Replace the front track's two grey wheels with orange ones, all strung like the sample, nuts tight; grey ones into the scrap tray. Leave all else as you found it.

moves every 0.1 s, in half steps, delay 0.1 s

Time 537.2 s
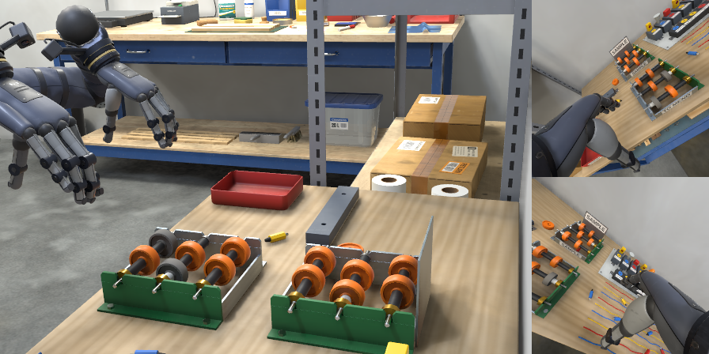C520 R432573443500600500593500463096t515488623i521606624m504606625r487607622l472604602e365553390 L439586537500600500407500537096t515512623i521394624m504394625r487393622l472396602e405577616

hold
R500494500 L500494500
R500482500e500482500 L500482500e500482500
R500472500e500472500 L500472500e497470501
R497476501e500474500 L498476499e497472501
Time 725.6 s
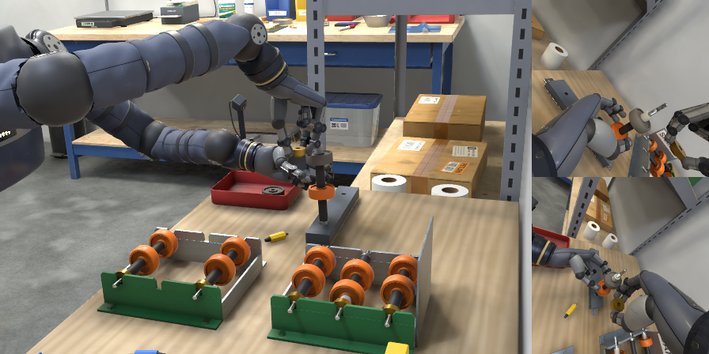C520 R509591522501600493584503554020t515530624i524565625m506564626r490543556l478541551e432546455 L517606542539513409409490459043t515482624i525425625m506424624r490459561l478460555e429613639

R474594489506552501500 L505478533549518508500t500496501i500501500l500500502
R481598505506548501500 L507478529550518506500r500500502e537386536
R484602512504544500500t501509498i500496499 L505476528550520506500r500500502
R490592513503530499500t500507499i500497499m499495498 L507476529549520508500r500500502l501500501
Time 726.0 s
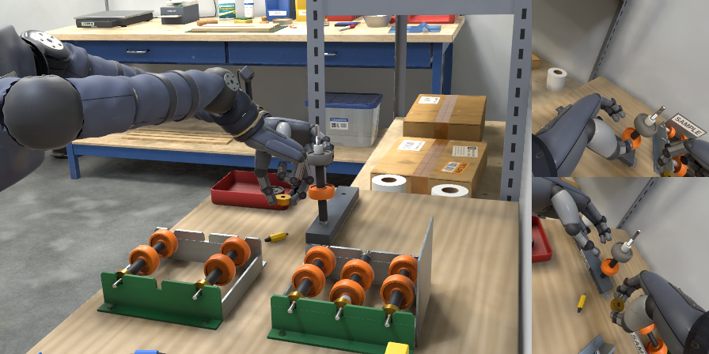C520 R502612519500600498598501518020t515529624i524565625m506564626r490543556l478541551e430553450 L517602550526546415405498470042t515481624i524425625m506425625r490459563l478460558e438588651

R497578507503514499500 L505478528547520507500
R499554502 L505478524548520506500r500501501l501500501
R498532499m500496499 L504478521550520506500r500501501l500501501
R500516500 L504480517541516505500
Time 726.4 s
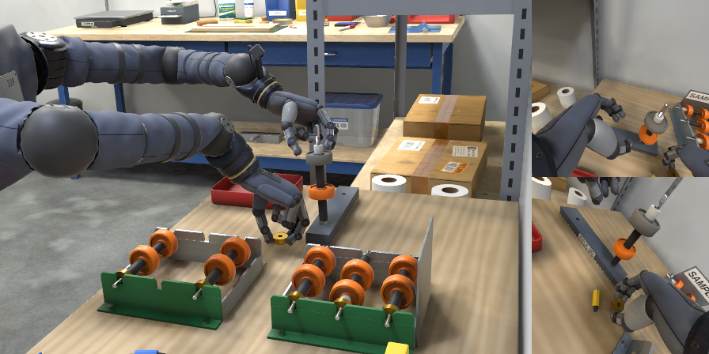C520 R501629521500600500600500504021t515529624i524565625m506564626r490543556l478541551e432562454 L518598557511575435401501484041t515481625i524426625m506425625r490459565l479460559e443572652

L503484514531512505500
L500492509518508504500
hold
R498498499
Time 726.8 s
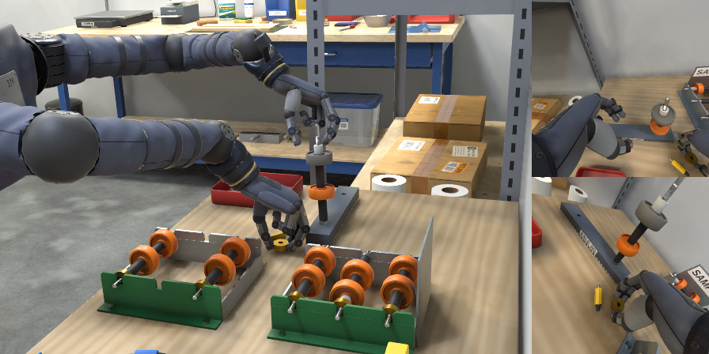C520 R501631521500600500600500504021t515529624i524565625m506564626r490543556l478541551e432564454 L518596561503589454400500494041t515481625i524426625m506425625r490460566l478461560e446565648

hold
hold
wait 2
R502500496 L500502500
R503502493 L501502498
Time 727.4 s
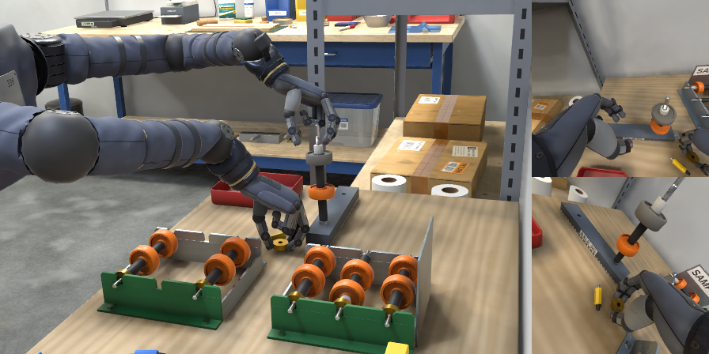C520 R501631521500600500600500504021t515529624i524565625m506564626r490543556l478541551e432564454 L518596561503589454400500494041t515481625i524426625m506425625r490460566l478461560e446565648

R502502495
hold
R500500500
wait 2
Lt500502500i499496501m500504499
Lt500511501i497486502m499516489
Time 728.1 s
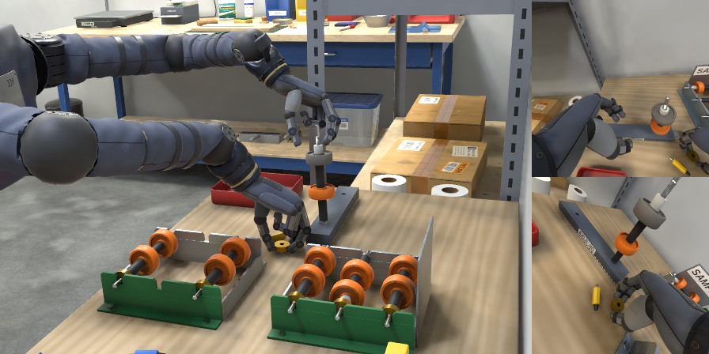C520 R501631520500600500600500504021t515529624i524565625m506564626r490543556l478541551e432564453 L518596561503589454400500494041t515481625i524426625m506425625r490460566l478461560e447565648

Lt500522501i495476501m499529470
Lt500526499i493476498m500524460
Lt500519497i494485496m501512465
Lm501502485
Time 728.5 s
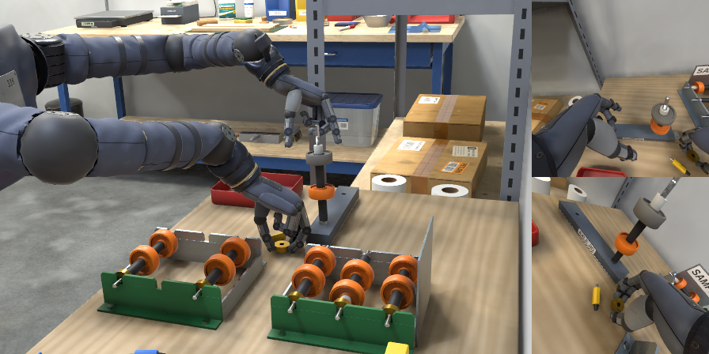C520 R501631520500600500600500504021t515529624i524565625m506564626r490543556l478541551e432564453 L518596561503589454400500494061t515503626i519401626m505454594r490460566l478461560e447565648

Lm501501494
Lm500500496
Rt500506498i499498499 L499498497t500497501i499503500
R500500500t500502500i500499500m500499500 L500488474496500498500t501489501i500511500
